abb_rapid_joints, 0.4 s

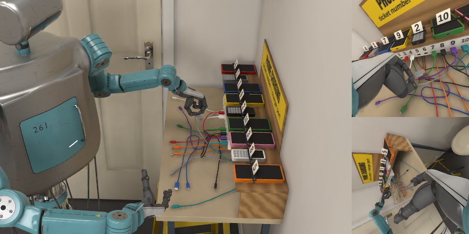R joints 55 7 -64 57 -60 63 -124, 433 125 201, -59 78 21, 35 48 -80, 96, tips 15 -12 123, 21 106 124, 4 106 125. L joints -33 19 54 121 25 -70 47, 207 599 107, 23 -7 -97, -30 -95 -1, 0, tips 18 -38 106, 19 -52 108, 6 -45 63. Torso joints 416. Base. Camera 1093 -535 1072, -55 62 -56, 75 67 0
T_ROB_R: MoveAbsJ [54.7,7.5,-64.1,56.8,-59.6,62.6,-124.0], vmax, fine, tool0;
T_ROB_R: g_MoveTo 96.0;
T_ROB_R: Set_thumb [15.1,-12.0,123.1];
T_ROB_R: Set_index [21.2,105.6,124.2];
T_ROB_R: Set_middle [4.1,106.3,125.3];
T_ROB_L: MoveAbsJ [-33.2,19.2,54.3,121.3,25.4,-70.0,47.1], vmax, fine, tool0;
T_ROB_L: g_MoveTo 0.0;
T_ROB_L: Set_thumb [17.6,-37.8,106.4];
T_ROB_L: Set_index [19.3,-52.4,108.2];
T_ROB_L: Set_middle [6.3,-45.2,63.1];
Set_torso [415.6];
Set_base [0.0,0.0,0.0];

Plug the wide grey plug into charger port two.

T_ROB_R: MoveAbsJ [54.7,7.4,-64.1,56.8,-59.6,62.6,-124.0], vmax, fine, tool0;
T_ROB_R: Set_thumb [15.0,-12.0,123.1];
T_ROB_L: MoveAbsJ [-19.6,18.6,56.0,112.6,4.9,-79.9,65.6], vmax, fine, tool0;
T_ROB_L: Set_thumb [20.5,-55.4,95.1];
T_ROB_L: Set_index [22.5,-36.6,96.3];
T_ROB_L: Set_middle [6.3,-44.7,63.5];
Set_base [-0.1,0.1,0.0];
